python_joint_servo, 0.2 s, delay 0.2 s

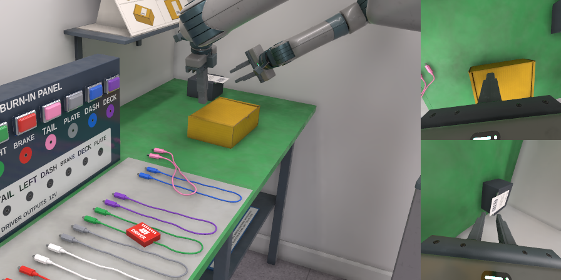R joints 41 46 -80 80 -14 -45 -3, 740 -429 107, 82 -21 -53, 56 12 82, 31. L joints 57 4 -78 62 61 -73 66, 647 -76 118, 2 -18 -98, 18 -97 18, 0. Torso joints 930. Base. Camera -193 1144 629, 50 -77 -40, -82 -57 7
right.servo_j([0.722, 0.809, -1.389, 1.390, -0.238, -0.781, -0.050])
right.gripper.move(0.031)
left.servo_j([0.996, 0.062, -1.362, 1.077, 1.070, -1.276, 1.157])
left.gripper.move(0.000)
torso.move(0.930)
base.move(0.000, 0.000, 0.000)

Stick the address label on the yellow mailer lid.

right.servo_j([0.755, 0.719, -1.386, 1.210, -0.235, -0.675, -0.064])
right.gripper.move(0.037)
left.gripper.move(0.001)
